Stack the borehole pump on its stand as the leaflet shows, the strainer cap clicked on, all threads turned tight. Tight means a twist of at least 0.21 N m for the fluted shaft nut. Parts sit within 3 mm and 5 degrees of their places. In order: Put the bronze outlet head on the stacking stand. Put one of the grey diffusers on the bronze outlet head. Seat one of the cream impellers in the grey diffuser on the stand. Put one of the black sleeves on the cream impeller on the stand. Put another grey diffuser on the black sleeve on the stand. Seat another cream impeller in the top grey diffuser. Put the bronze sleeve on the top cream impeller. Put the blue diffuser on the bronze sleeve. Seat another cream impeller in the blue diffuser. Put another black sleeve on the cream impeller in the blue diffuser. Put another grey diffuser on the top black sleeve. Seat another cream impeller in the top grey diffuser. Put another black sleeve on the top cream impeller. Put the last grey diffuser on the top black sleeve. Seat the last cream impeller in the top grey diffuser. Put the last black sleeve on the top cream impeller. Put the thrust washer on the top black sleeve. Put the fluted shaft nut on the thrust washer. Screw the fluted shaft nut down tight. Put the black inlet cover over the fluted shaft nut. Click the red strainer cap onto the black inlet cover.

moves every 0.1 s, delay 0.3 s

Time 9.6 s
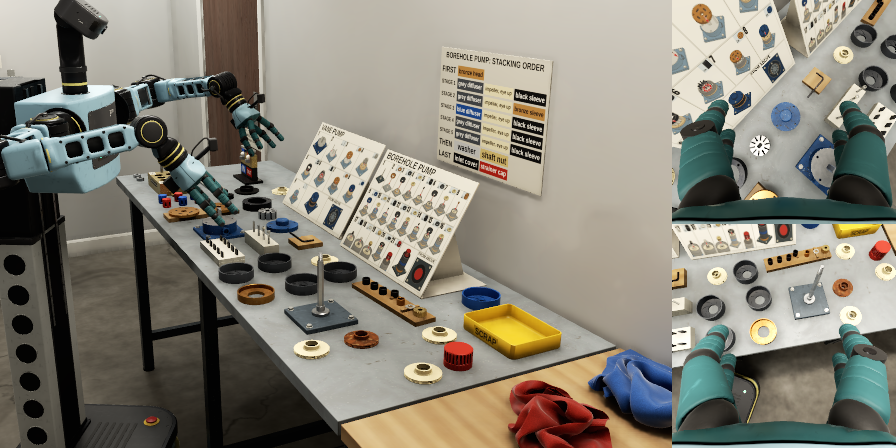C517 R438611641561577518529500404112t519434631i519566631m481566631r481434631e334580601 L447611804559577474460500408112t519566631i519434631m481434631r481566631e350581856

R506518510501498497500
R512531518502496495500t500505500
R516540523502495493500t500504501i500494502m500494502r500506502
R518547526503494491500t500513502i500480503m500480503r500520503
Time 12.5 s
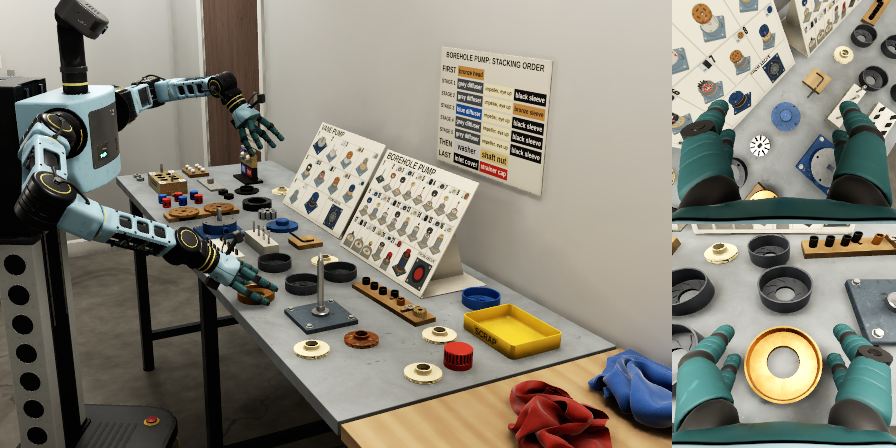C517 R454667664573557537546500411103t519440631i519560631m481559631r481441631e357599606 L447611804559577474460500408112t519566631i519434631m481434631r481566631e350581856

hold
Rt500512500i500488500m500488500r500512500
Rt500499500i500499500m500500501r500501500
Rt500505501i500490501m500489501r500511501
Rt500516500i500474499m500471499r500529499
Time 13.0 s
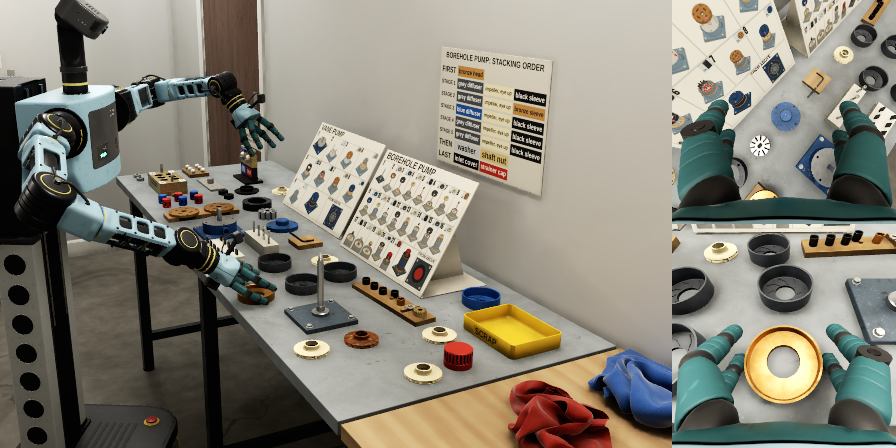C517 R454667664573557537546500411081t519452631i519549631m481550631r481449631e357599606 L447611804559577474460500408112t519566631i519434631m481434631r481566631e350581856

Rt500530497i500456493m500453492r500547493
Rt500527496i500460490m500451490r500549491
Rt500490500i500516500m500494499r500507500
Rm500493499r500507499
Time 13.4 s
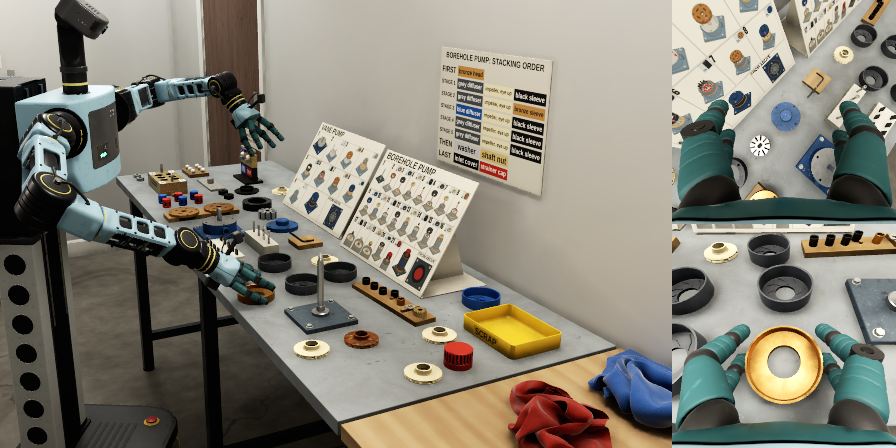C517 R454667664573557537546500411044t519467631i519527631m481549632r481451631e357599606 L447611804559577474460500408112t519566631i519434631m481434631r481566631e350581856

Rm500492499r500509499
Rm500489499r500511499
Rm500488500r500512500
Rm500487500r500513500
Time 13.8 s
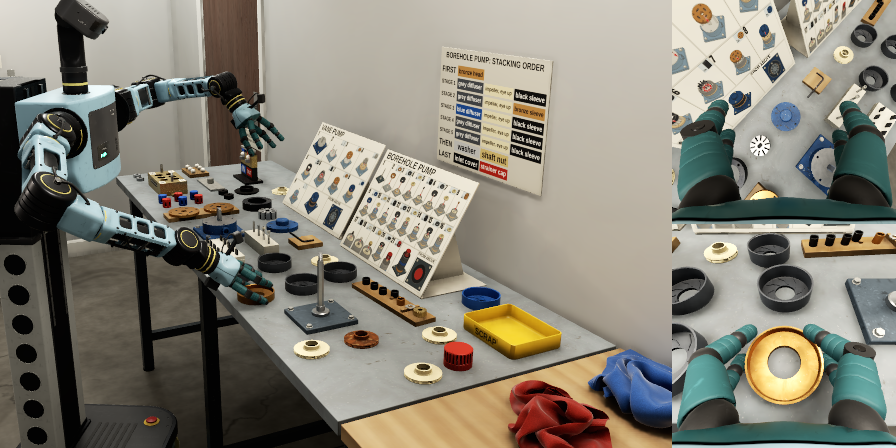C517 R454667664573557537546500411062t519459631i519537631m481550631r481450631e357599606 L447611804559577474460500408112t519566631i519434631m481434631r481566631e350581856

Rm500485500r500515500
Rm500484500r500516500
Rm500483500r500517500
Rm500482500r500518500
Rm500481500r500519500
Rm500479500r500521500
Rm500478500r500522500
Rm500477500r500523500
R499495500m500476500r500524500e498502500
R499488500m500475500r500525500
R501478499m500474499r500526499
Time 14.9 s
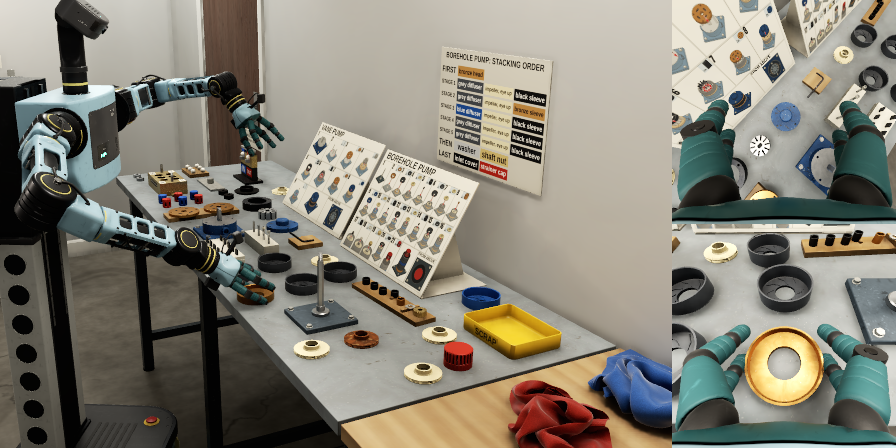C517 R454667664573557537546500411069t519457631i519543631m481549630r481451630e357599606 L447611803559577474460500408112t519566631i519434631m481434631r481566631e350581856

R504466496500501500500m500473499r500528499
R511458491500503500500m500472498r500529498
R519451484500504500500m500471498r500530498
R527449478500506500500m500469498r500531498
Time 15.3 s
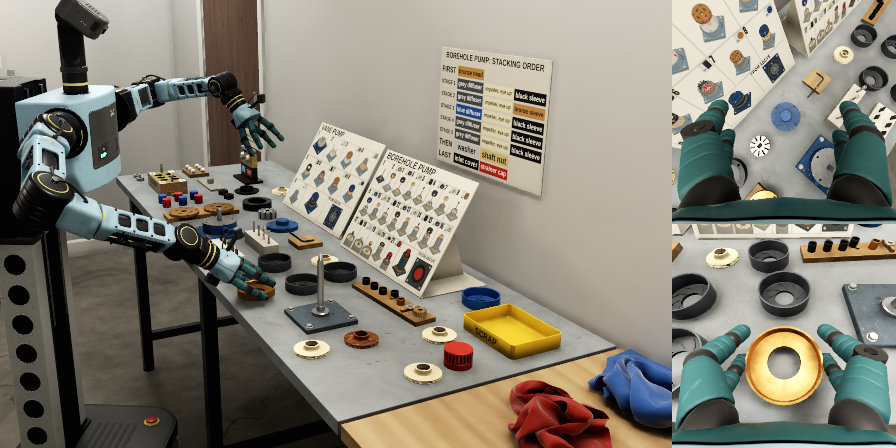C517 R455662663573557537545500411069t519457631i519543631m481549631r481451631e356597606 L447611803559577474460500408112t519566631i519434631m481434631r481566631e350581856

R531447475500506500500m500468497r500532497
R534447473500507500500m500467497r500533497
R535448472500507500500m500466497r500534497
R536449471500508499500m500465496r500535496
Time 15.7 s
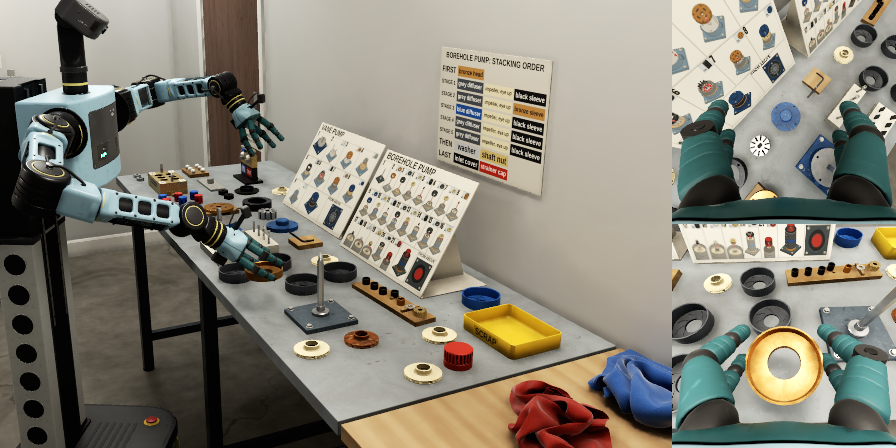C517 R464644656575558532540500408069t519457631i519543631m481549631r481451631e357591605 L447611803559577474460500408112t519566631i519434631m481434631r481566631e350581856

R537450470500508499500m500464496r500536496
R539456469500508499500m500463495r500537495
R542466466500509499500m500462495r500538495
R541478467500509500500r500539494
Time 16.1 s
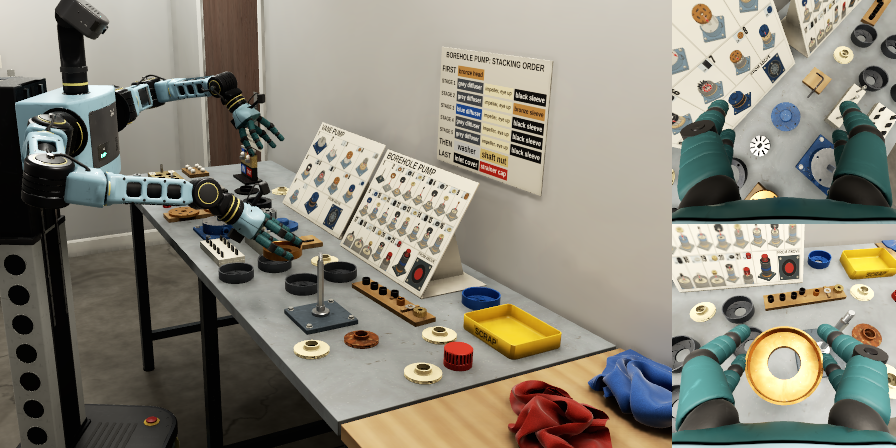C517 R474631648577558527533500406069t519457631i519543631m481549631r481451631e361588606 L447611803559577474460500408112t519566631i519434631m481434631r481566631e350581856

R537489470500508500500m500461494r500540494
R527496477500506500500m500460494r500541493
R515499486500504499500m500459493
Rm500458493r500542492
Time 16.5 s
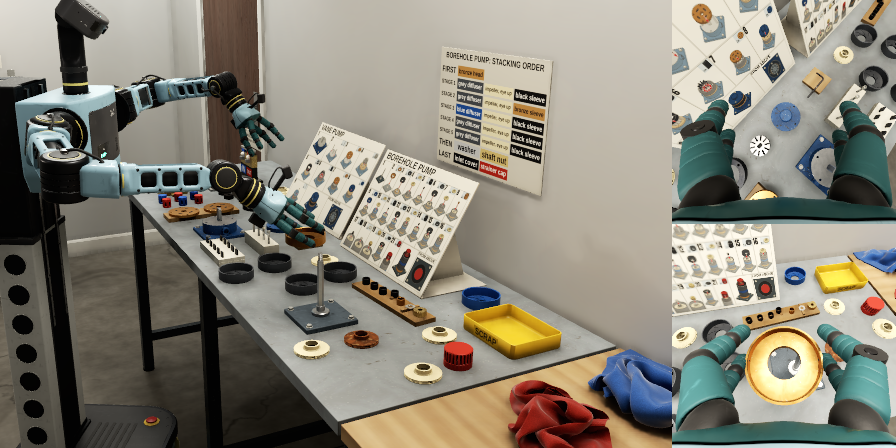C517 R489623636579558519524500403069t519457631i519543631m481549631r481451631e369587609 L447611803559577474460500408112t519566631i519434631m481434631r481566631e349581856

Rm500457492r500543492
Rm500456492
Rr500544492
Rm500455492r500545492
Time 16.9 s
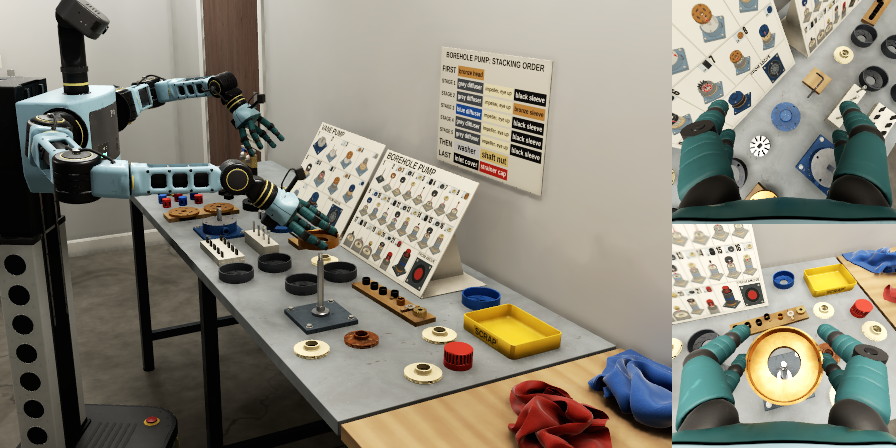C517 R492623634580557518521500402069t519457631i519543631m481549631r481452631e372587611 L447611803559577474460500408112t519566631i519434631m481434631r481566631e349581856

R500505501m500454491r500545491
R501517502r500546491
R502535503m500453491e508509506
R501551502e508513507
R500564501
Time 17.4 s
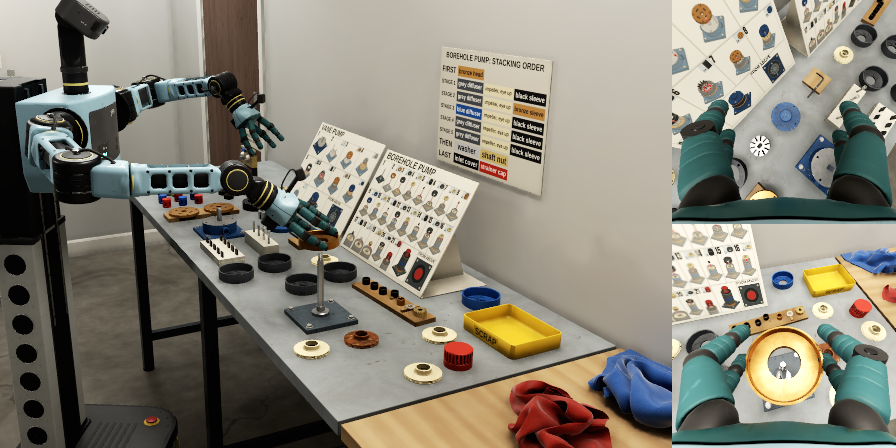C517 R492624634580557517521500402069t519457631i519543631m481549631r481452631e372588611 L447611803559577474460500408112t519566631i519434631m481434631r481566631e349581856

R498570500r500547491
R498569500
R497562500
R497550500
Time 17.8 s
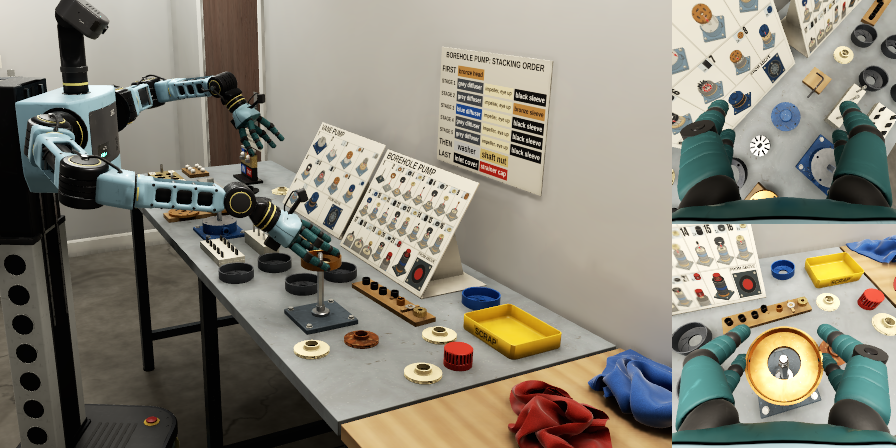C517 R493643634580557518521500402069t519457631i519543631m481548631r481452631e375593614 L447611803559577474460500408112t519566631i519434631m481434631r481566631e349581856

R497536500
R498522500
hold
hold
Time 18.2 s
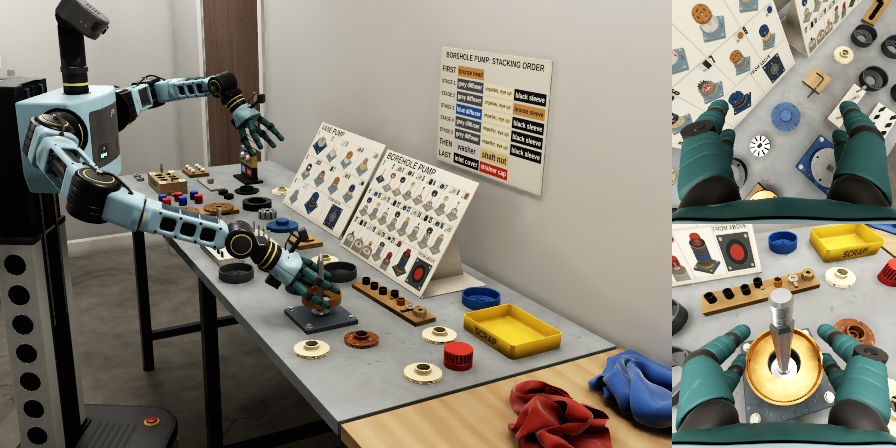C517 R493659634580557518521500402069t519457631i519543631m481548631r481452631e378601618 L447611803559577474460500408112t519566631i519434631m481434631r481566631e349581856

hold
hold
hold
Rt500485500i500509500m500506500r500494500
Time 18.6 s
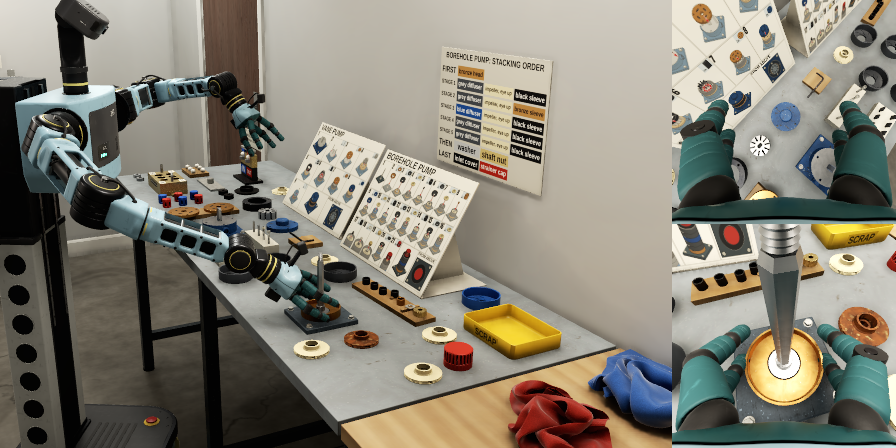C517 R493664634580557517521500402069t519457631i519543631m481548631r481451631e378602619 L447611804559577474460500408112t519566631i519434631m481434631r481566631e349581856

hold
Rt500485500i500508500m500507500r500493500
Ri500507500m500507500r500493500
Ri500506500m500506500
Ri500506500m500505500r500495500
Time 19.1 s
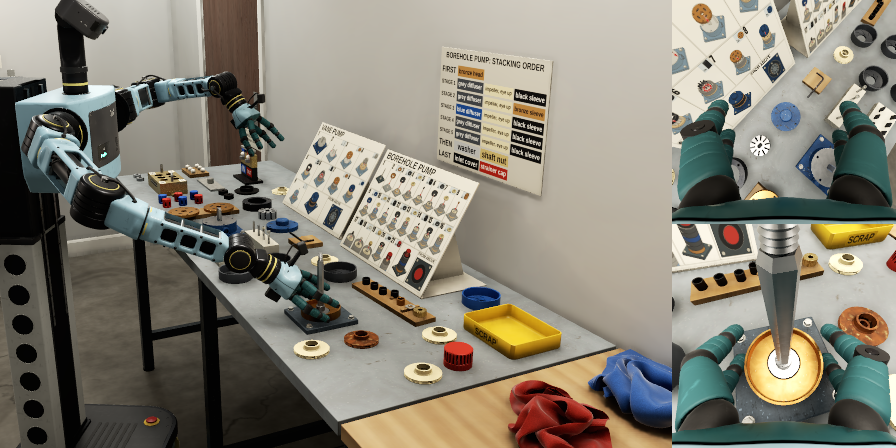C517 R493664634580557517521500402091t519443632i519550631m481553631r481446631e378602619 L447611804559577474460500408112t519566631i519434631m481434631r481566631e349581856

Ri500506500m500504500
Ri500505500m500502500
hold
hold
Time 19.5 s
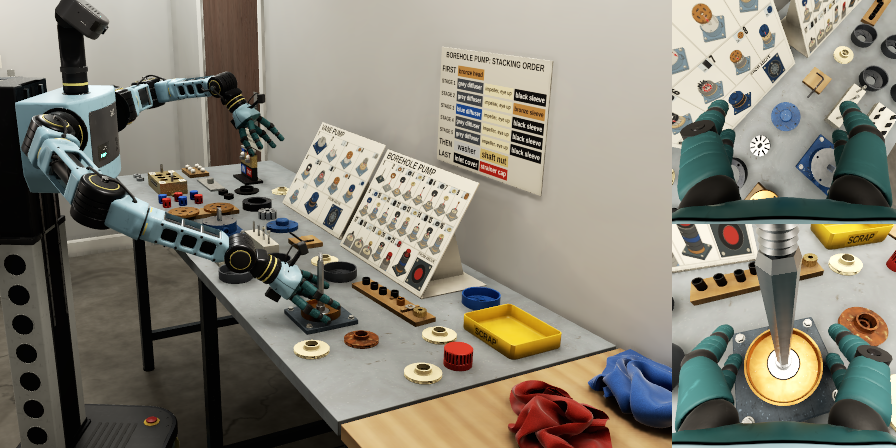C517 R493664634580557517521500402102t519439632i519557631m481560631r481440631e378602619 L447611804559577474460500408112t519566631i519434631m481434631r481566631e350581856

R498487500t500503500i500498500m500498500r500502500
R494475500t500507502i500488503m500487503r500513503
R476472499500497502500t500502500i500498500m500498500r500502500
R457477500499494504500t500510501i500483502m500483502r500518502
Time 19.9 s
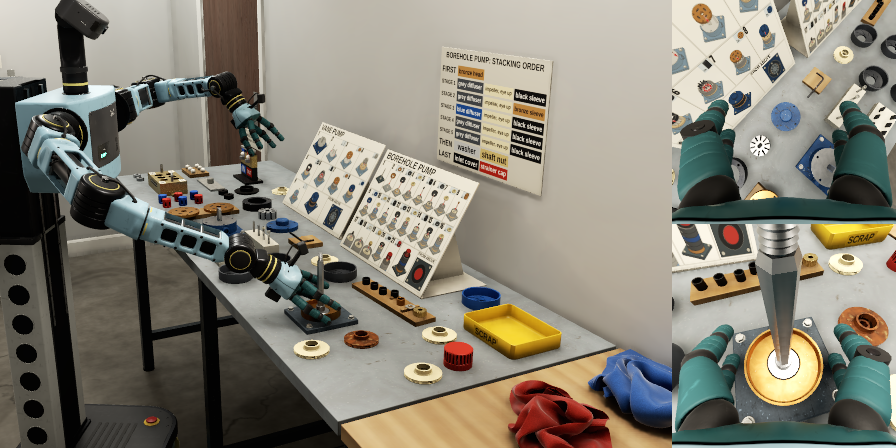C517 R493663634580557517521500402104t519440632i519560631m481560631r481440631e378602619 L447611804559577474460500408112t519566631i519434631m481434631r481566631e349581856

R442485510499491505500t500497499i500504499m500503499r500497499
R437492523498489506500t500497499i500505499m500505499r500495499
R441497538498488507500i500509498m500509498
R447499550498488507500
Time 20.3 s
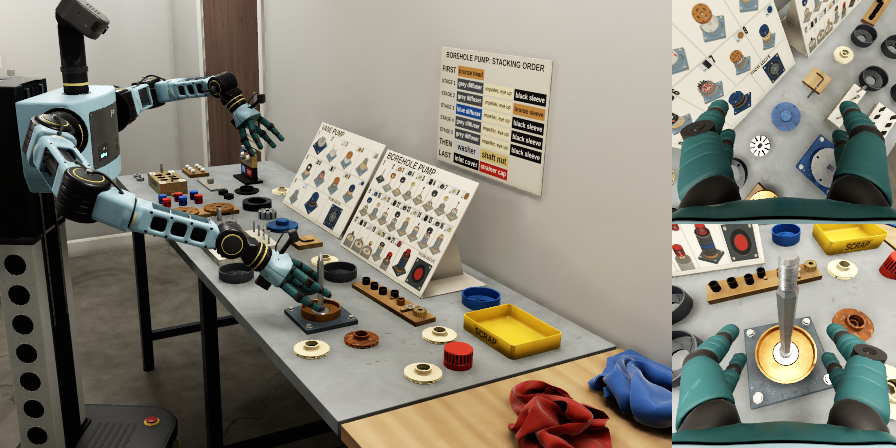C517 R483656634578560520525500403086t519447633i519549633m481549633r481451633e369596611 L447611804559577474460500408112t519566631i519434631m481434631r481566631e349581856

R454501558498488507500
R458501563498489507500
R461501565498489506500
R463500566498489506500e508500503
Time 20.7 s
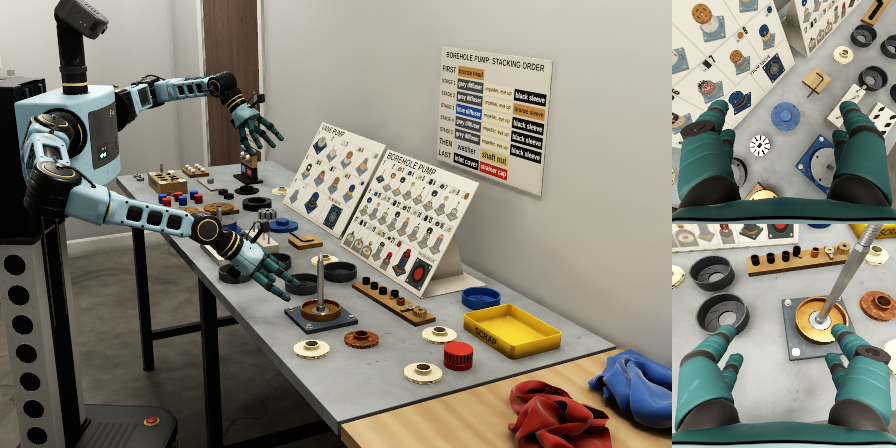C517 R466655648570565528537499407100t519442631i519558632m481558631r481443632e360593606 L447611803559577474460500408112t519566631i519434631m481434631r481566631e350581856

R464501567497489506500e512504505
R465501566497489505500e517505508
R465501566497489505500
R466501563498490505500
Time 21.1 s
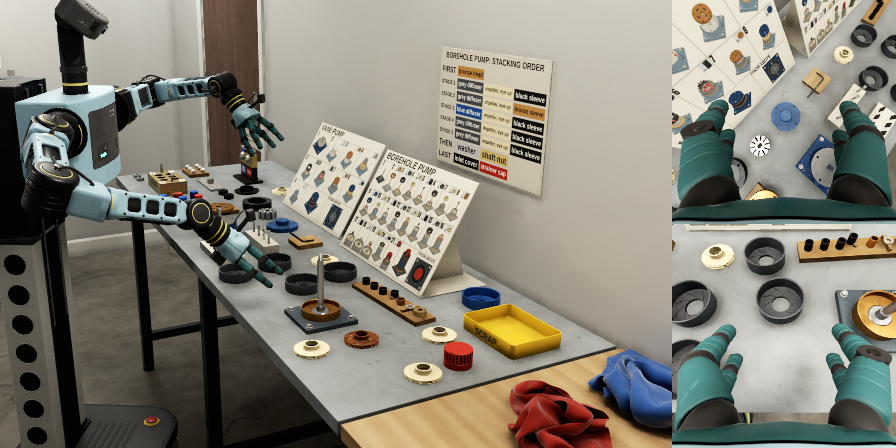C517 R454656668562571533548499412100t519442631i519558631m481558631r481442631e361593606 L447611804559577474460500408112t519566631i519434631m481434631r481566631e350581856

R470501556498491505500
R475502546498493504500
R483502530
R490501516499497501500
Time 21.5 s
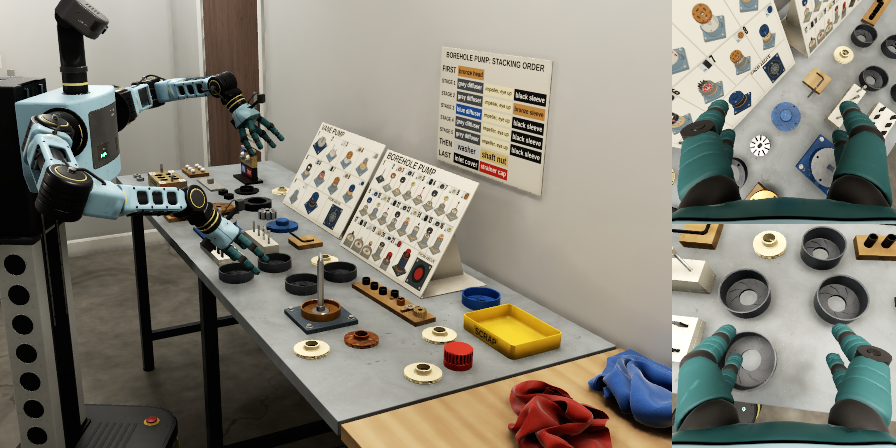C517 R444656688555575537557500418100t519442631i519558631m481558631r481442631e367596610 L447611804559577474460500408112t519566631i519434631m481434631r481566631e350581856

hold
hold
hold
hold
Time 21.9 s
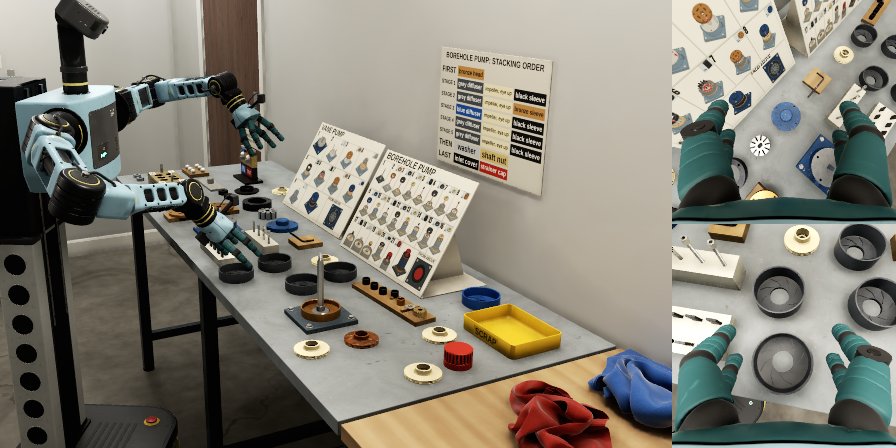C517 R440657696552577538560499420100t519442631i519558631m481558631r481442631e370598612 L447611804559577474460500408112t519566631i519434631m481434631r481566631e350581856

R499504499500496500500
R498509499500493500500
R498516498500493500500
R498520499501494500500
R498519499
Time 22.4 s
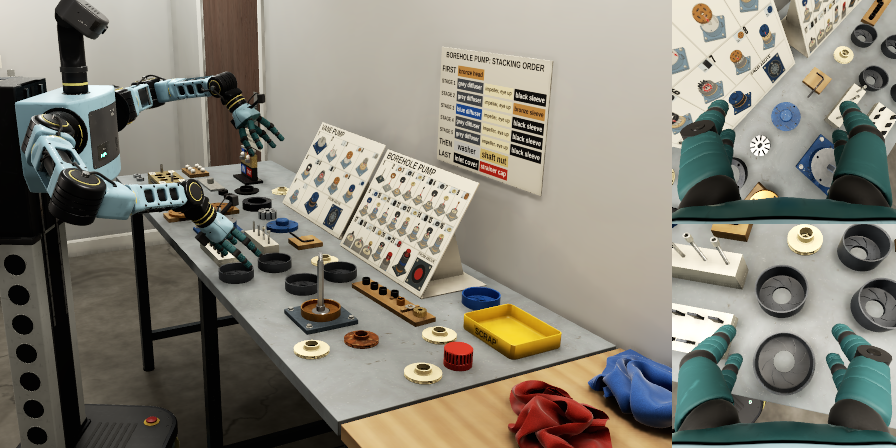C517 R439658696550577540563499422100t519442631i519558631m481558631r481442631e370598612 L447611804559577474460500408112t519566631i519434631m481434631r481566631e350581856

R498516499
hold
R498505500
hold
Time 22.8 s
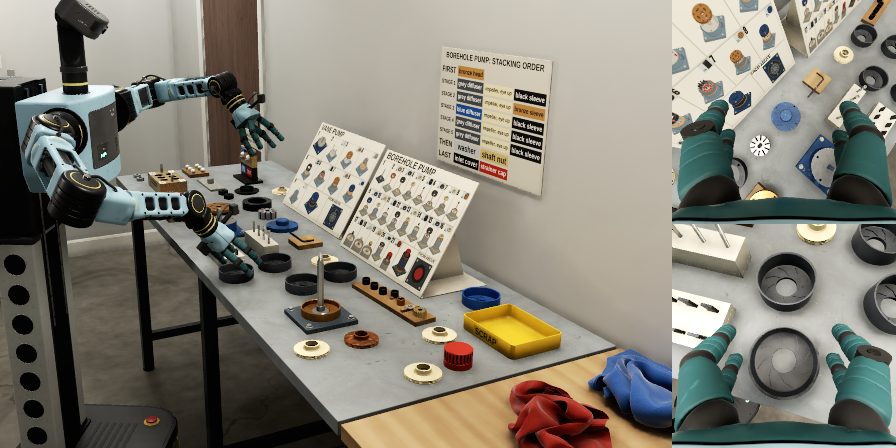C517 R439664696548577543567500426100t519442631i519558631m481558631r481442631e370600612 L447611804559577474460500408112t519566631i519434631m481434631r481566631e350581856

hold
hold
Rm500493500r500505500
Rm500483503r500516503
Rm500483503r500518503
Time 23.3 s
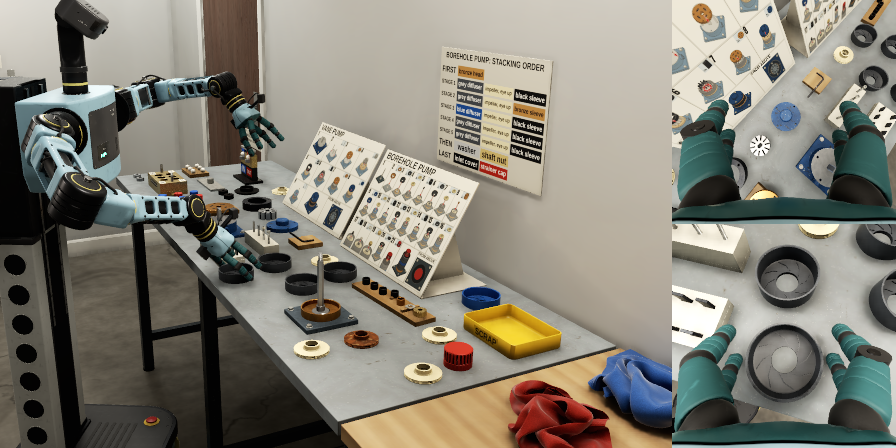C517 R439665696548577543567500426100t519442631i519558631m481558631r481442631e370600613 L447611804559577474460500408112t519566631i519434631m481434631r481566631e350581856

Rm500483502r500518502
Rm500483501r500518501
hold
hold
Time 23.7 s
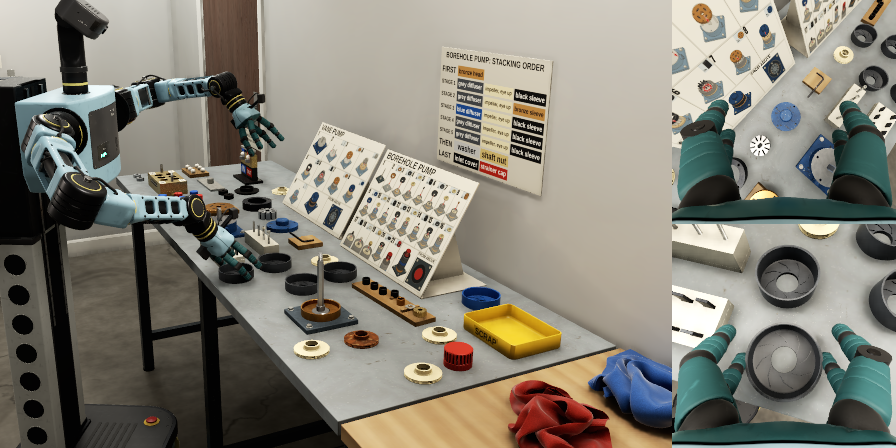C517 R439665696548577543567500426100t519442631i519558631m481549633r481451633e370600613 L447611804559577474460500408112t519566631i519434631m481434631r481566631e350581856

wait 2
R500492500
R500484498
R505472493500502500500
R511465485500504500500
R522461474500508500500
R530461465500511500500
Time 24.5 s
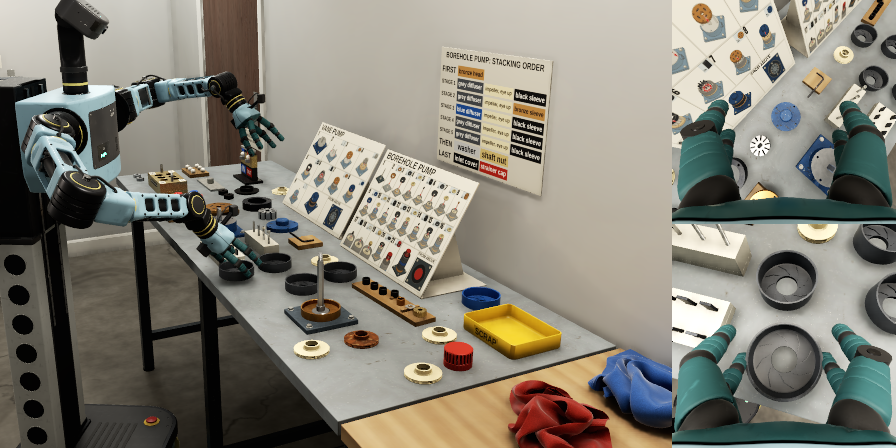C517 R439661696548577543567500425100t519442631i519558631m481549633r481451633e370599612 L447611804559577474460500408112t519566631i519434631m481434631r481566631e350581856

R537462458500514500500
R539464455500515500500
R541464453500516499500
R541465452500516499500e504485500
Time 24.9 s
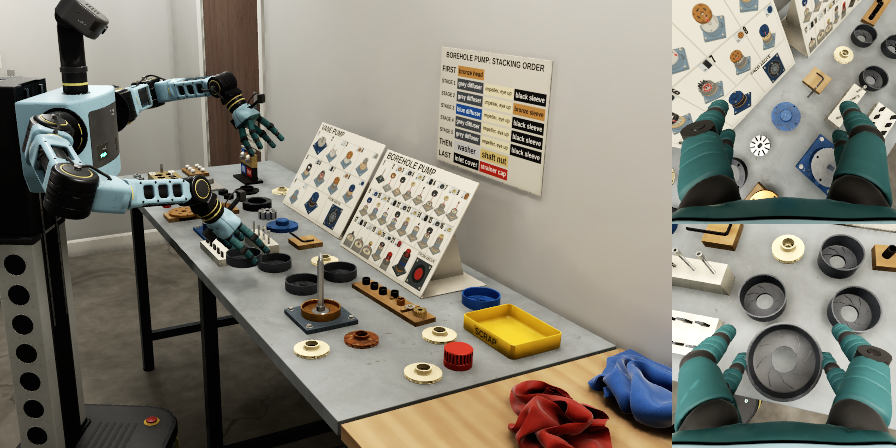C517 R448649686552577538558500419100t519442631i519558631m481549633r481451633e368594610 L447611804559577474460500408112t519566631i519434631m481434631r481566631e350581856

R541465452500516499500
R541465452500516500500
R541466452500516500500
R541467452499516500500
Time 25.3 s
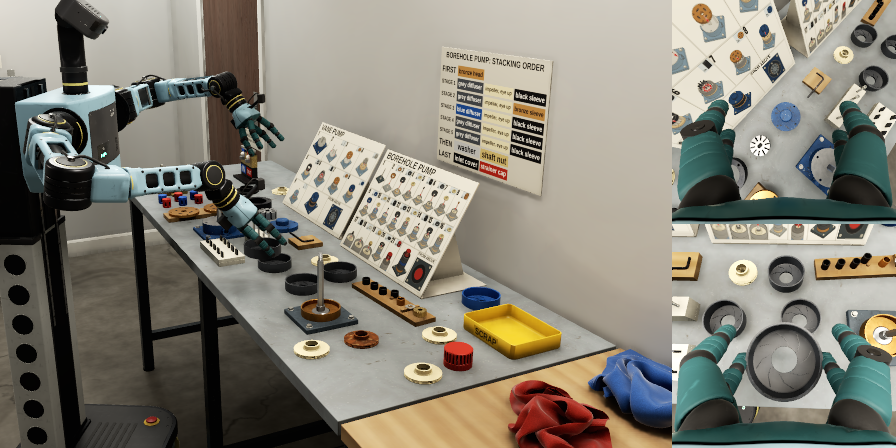C517 R463637669558577527542500409100t519442631i519558631m481549633r481451633e369589609 L447611804559577474460500408112t519566631i519434631m481434631r481566631e350581856

R541467452499516499500
R541469452499516499500
R542476450500516499500
R541485451500516499500
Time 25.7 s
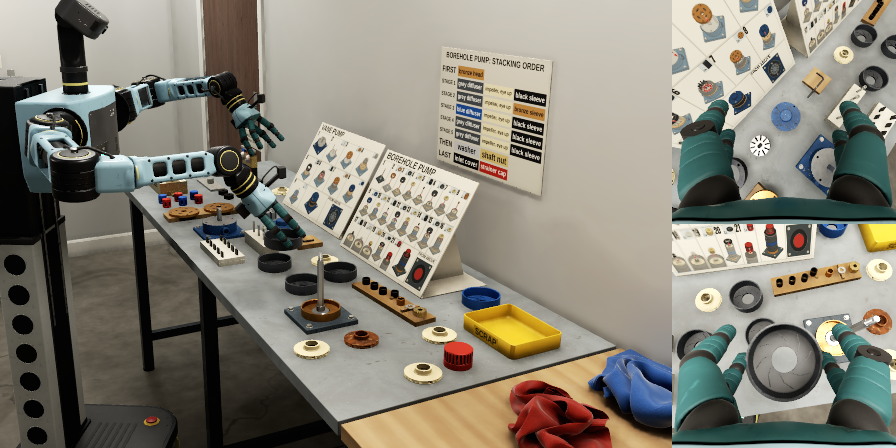C517 R477627653562577517526500403100t519442631i519558631m481549633r481451633e372586611 L447611804559577474460500408112t519566631i519434631m481434631r481566631e350581856

R537495456500515499500
R530503464499513499500
R519505476
hold
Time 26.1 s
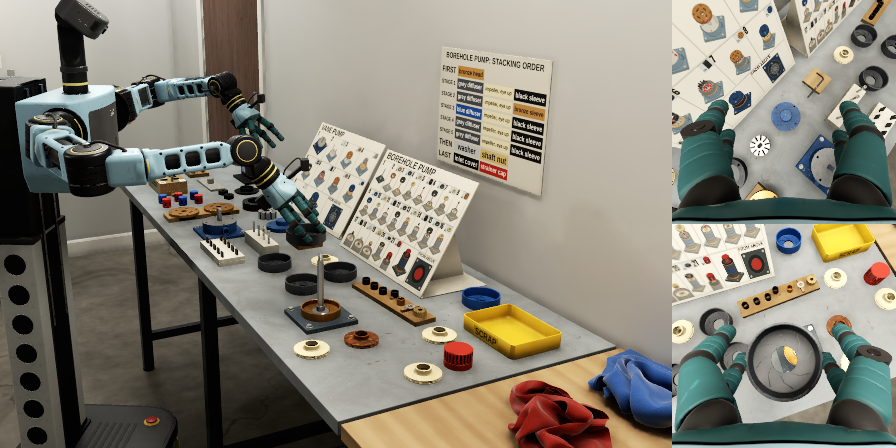C517 R488622640564577508511501401100t519442631i519558631m481549633r481451633e379585616 L447611804559577474460500408112t519566631i519434631m481434631r481566631e349581856

hold
R500500498
hold
hold
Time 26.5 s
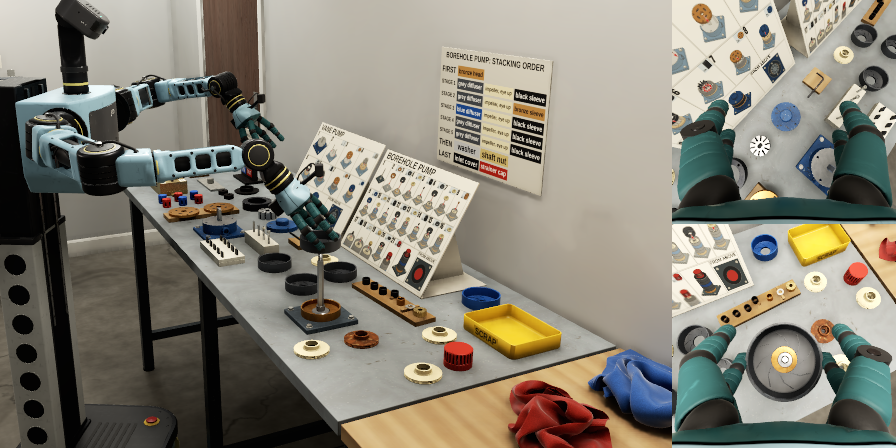C517 R494624634564576503504500400100t519442631i519558631m481549633r481451633e382585618 L447611804559577474460500408112t519566631i519434631m481434631r481566631e349581856

R499511500
R498524501
R498541501
R498553500
R498561500
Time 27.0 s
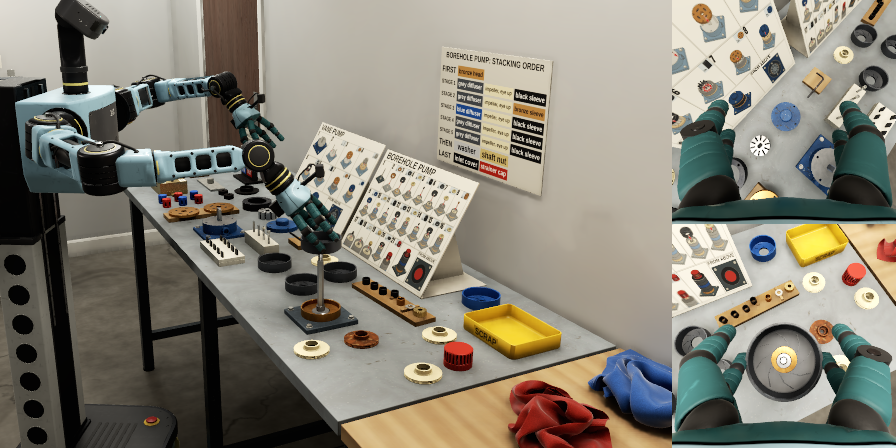C517 R494625634565576502504500400100t519442631i519558631m481549633r481451633e382586618 L447611804559577474460500408112t519566631i519434631m481434631r481566631e349581856

R498562500
R498555500
R498545500
R498533500
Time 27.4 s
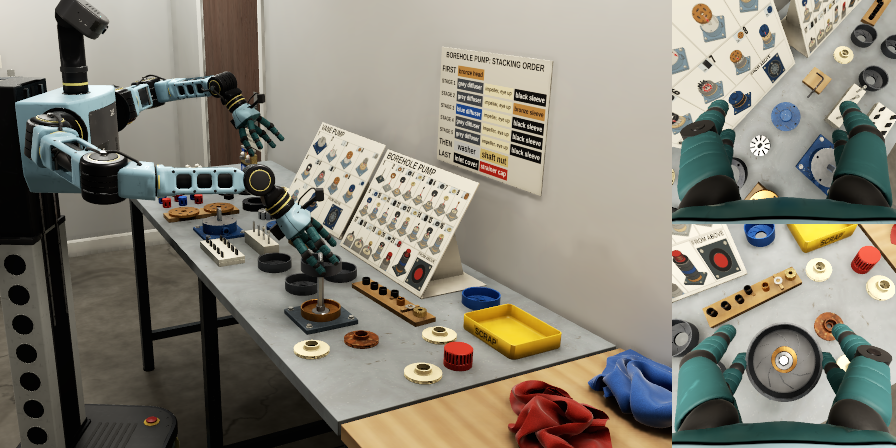C517 R494642634564576502504500400100t519442631i519558631m481549633r481451633e383593620 L447611804559577474460500408112t519566631i519434631m481434631r481566631e349581856

R498522500
R498512500
hold
hold
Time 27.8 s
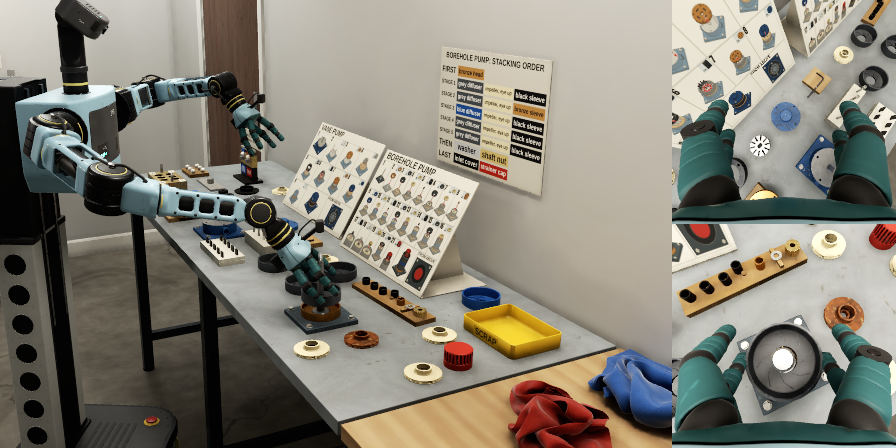C517 R494656634565576503504500400100t519442631i519558631m481549633r481451633e384598622 L447611804559577474460500408112t519566631i519434631m481434631r481566631e349581856

hold
hold
Rm500506500r500494500
Rm500503501r500497501
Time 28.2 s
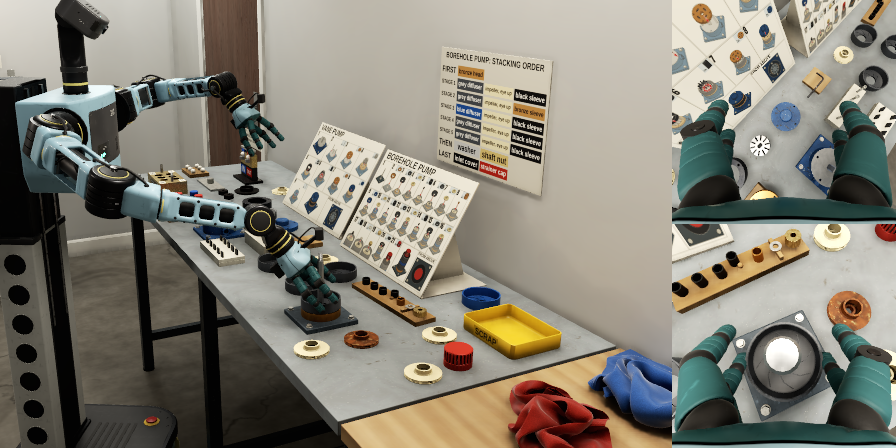C517 R493658634565576502504500400100t519442631i519558631m481549633r481451633e384598622 L447611804559577474460500408112t519566631i519434631m481434631r481566631e349581856

Rm500502501r500498501
Rm500504500r500496500
Rm500508499r500491498
Rm500510498r500490498
Rm500508498r500492498
hold
Rr500498499
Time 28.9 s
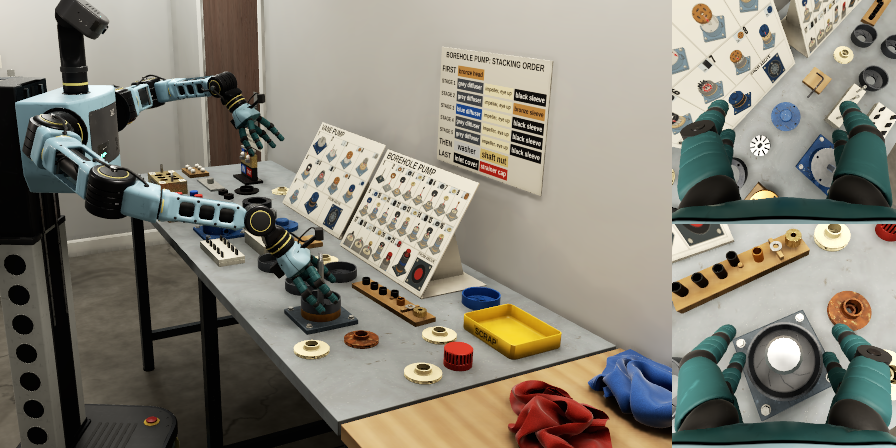C517 R493658634565576502504500400100t519442631i519558631m481559633r481441633e384598622 L447611804559577474460500408112t519566631i519434631m481434631r481566631e349581856

hold
hold
R499488500t500511500i500489500m500489500r500510500 L500504512500497500500t500488500i500512500m500512500r500488500
R498474500r500511500 L501509526500494500500
R492458500t500511499i500489499m500490499r500510499 L502516544500490500500t500489500i500511500m500511500r500489500
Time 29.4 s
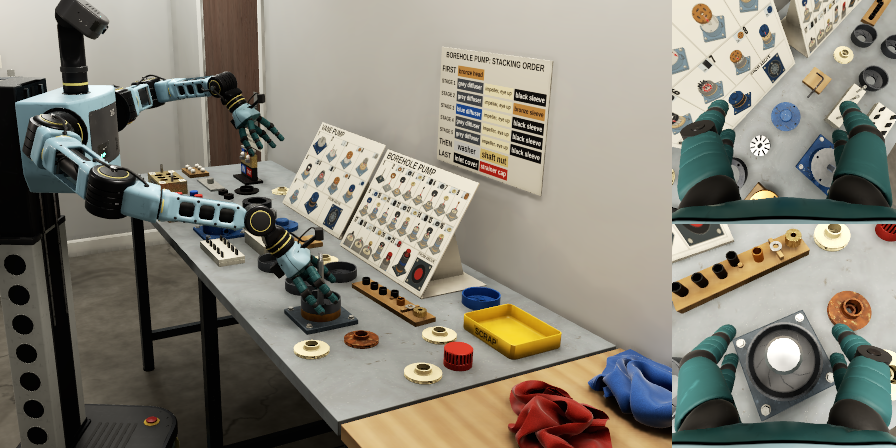C517 R493658634565576502504500400100t519442631i519558631m481563632r481437632e384598622 L447611804559577474460500408112t519566631i519434631m481434631r481566631e349581856

R484447501500499500500t500510499i500489499m500491499r500509499 L502520556500487500500t500489499i500510499m500510499r500490499
R474442503500497500500t500511500i500489500m500490500r500510500e477475476 L502523565500484500500t500489500i500511500m500511500r500489500
R465442504500495501500t500505500i500495500m500489500r500511500 L502525568500483500500t500489500i500511500m500511500r500489500
R455448505500494501500t500505500i500495500m500489500r500512500 L503525569501483500500t500489500i500512500m500512500r500488500
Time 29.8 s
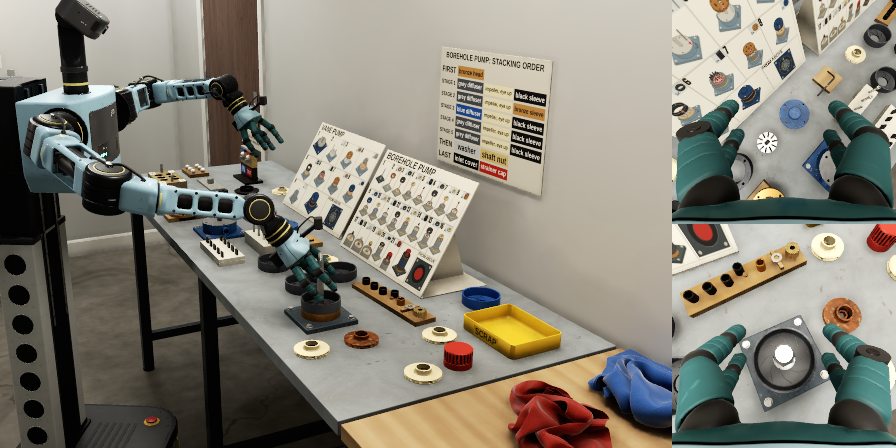C517 R492648634565576502504500400074t519455631i519546631m481551631r481449631e381594619 L448615815561577479468500405088t519552631i519447631m481447631r481553631e345582856

R448454506501493501500t500505500i500493500m500495500r500505500 L503525570501483499500t500495500i500510500m500510500r500490500
R442461507501492501500t500516498i500477497m500481498r500519498 L503526571501483500500t500495500i500504500m500504500r500496500
R438466508501492501500t500504500i500495500m500495500r500505500 L503526571501483500500t500499500
R435472508500491501500t500496500i500504500m500499500r500501500 L503526570501483500500t500491499i500510499m500510499r500489499
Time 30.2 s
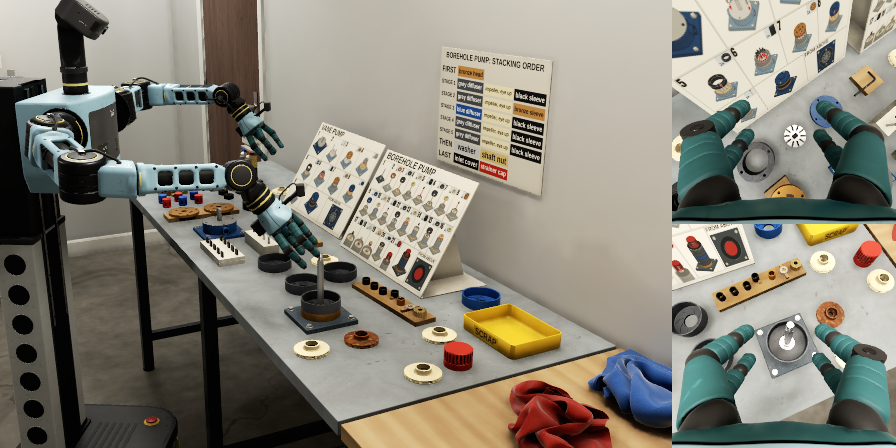C517 R480631636564576506510499400059t519463631i519538631m481539631r481461631e370587610 L450624837563577490486499401062t519539631i519460631m481460631r481540631e339583856

R433475508500491501500i500510501m500506500 L503527570501483500500t500499500i500501500m500501500r500499500
R433478508500491501500m500504500r500496500 L503529569501483500500t500492499i500512498m500512498r500488498
R435479508501491501500 L503531568501483500500t500503500i500497500m500497500r500503500
R442482508501492501500 L503533567501483499500i500497500m500497500
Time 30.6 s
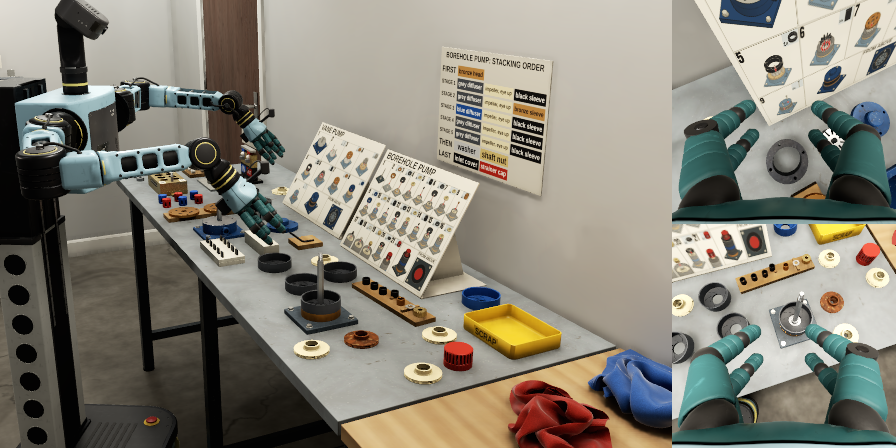C517 R460621638564576511518499402052t519465631i519534631m481534631r481466631e354583603 L451632859564577502504499400051t519533631i519466631m481466631r481534631e340582856

R452486507501493501500 L503537564501484499500
R469491505 L503542561501485499500
R483495502 L503544557501486500500
L503541549502488500500
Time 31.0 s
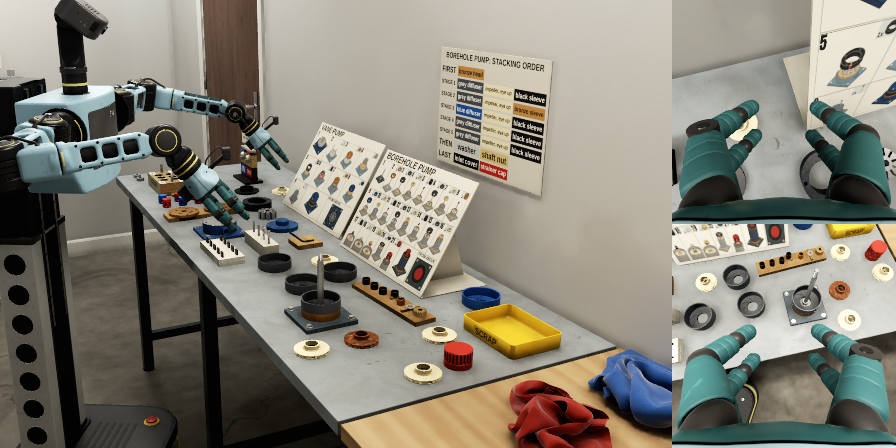C517 R441615641563576517526499404056t519464631i519536631m481536631r481464631e337580601 L452643881563577513521499402055t519536631i519465631m481465631r481535631e345583856

L502534540502490500500
L500522526502493500500
hold
hold
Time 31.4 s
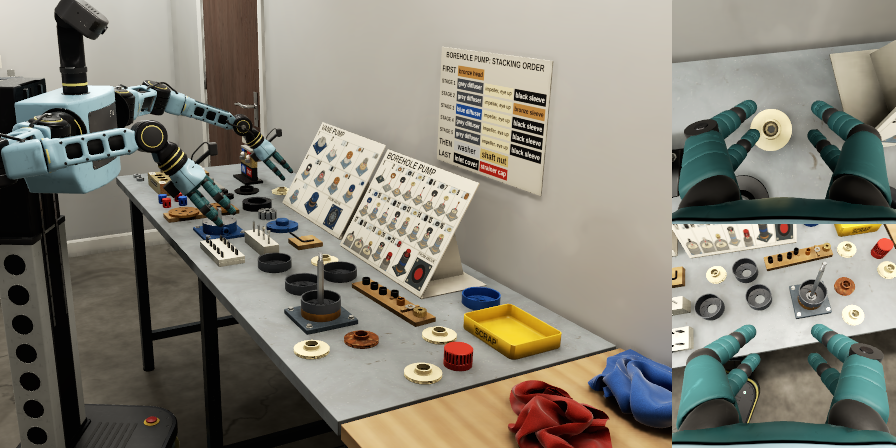C517 R438614641562577518529500404056t519464631i519536631m481536631r481464631e333580601 L454657899560577522535500406056t519536631i519464631m481464631r481536631e356585855

L500501501
hold
hold
hold
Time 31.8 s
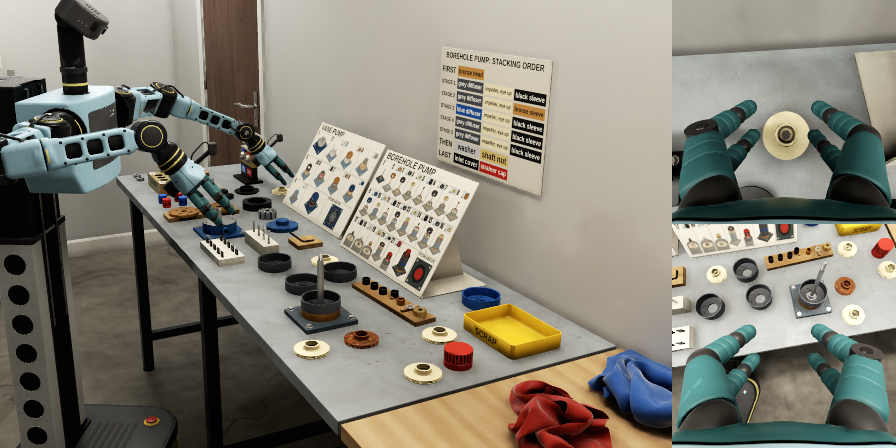C517 R437614641562577518529500404056t519464631i519536631m481536631r481464631e333580601 L454659901559577524537500407056t519536631i519464631m481464631r481536631e359586855

hold
hold
R499500499
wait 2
L499505498499497499500
L500511497499494499500
L500516497500493499500
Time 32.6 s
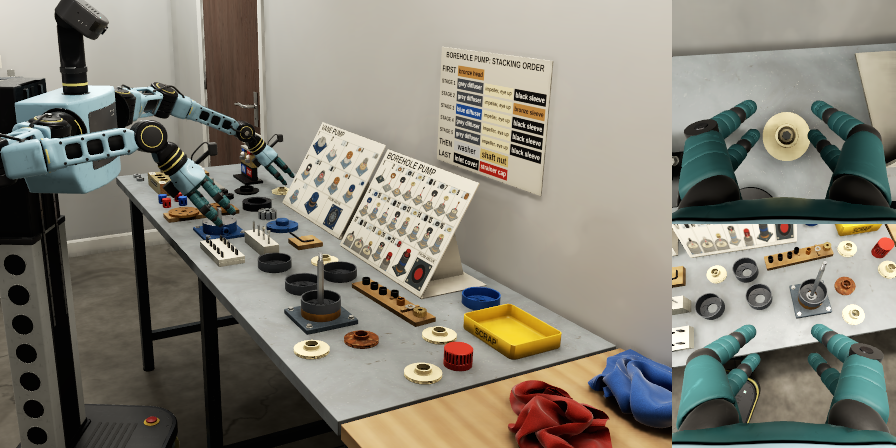C517 R437614641561577519529500404056t519464631i519536631m481536631r481464631e333580601 L454659901559577524537501407056t519536631i519464631m481464631r481536631e359586854

L500517497500493500500
L500516498
L499513499500497500500
L499508499
